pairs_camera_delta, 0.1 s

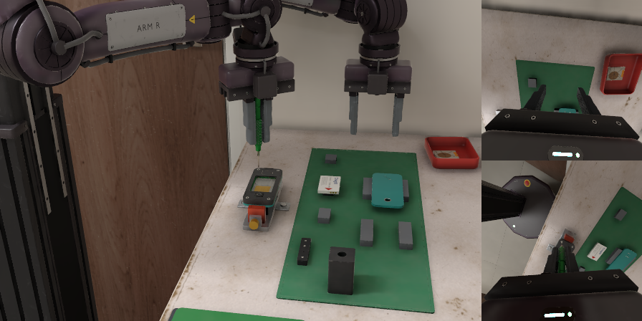R 28 -42 1017, 3 91 42, 93 -18 31, 13. L 240 -59 1120, 4 91 42, 98 5 -19, 62. Base. Camera 496, -4 -90 -42

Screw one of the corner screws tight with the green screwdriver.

R: position x=-1 y=+1 z=+0 rotation rx=-0.6 ry=-26.7 rz=-12.5 grip=-13 | L: position x=+0 y=+0 z=+0 rotation rx=+0.1 ry=+0.0 rz=+0.0 | base forward=+0 left=+0 turn_left=+0.0
